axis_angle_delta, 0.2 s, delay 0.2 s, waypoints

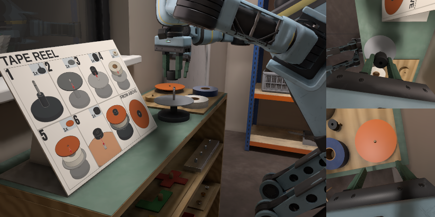R 596 -207 68, 0 35 -94, 100 1 0, 82. L 452 222 154, 0 0 -100, 97 -24 0, 35. Base. Camera 100 1162 339, 36 -89 -29, -93 -38 1

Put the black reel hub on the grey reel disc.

right position: 0.0 0.0 0.0
left position: -0.2 -0.6 -0.7; rotation: -0.50 -0.13 0.85 0.6; gripper: 2.7
base: 0.0 0.0 0.0
